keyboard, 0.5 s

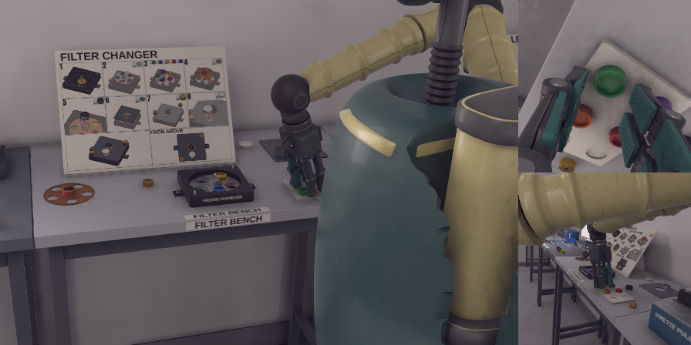R 143 682 1476, 24 95 17, -58 0 82, 42. Base. Camera 717, 2 41 91, 100 -4 0

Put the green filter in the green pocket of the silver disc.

> f1 x20
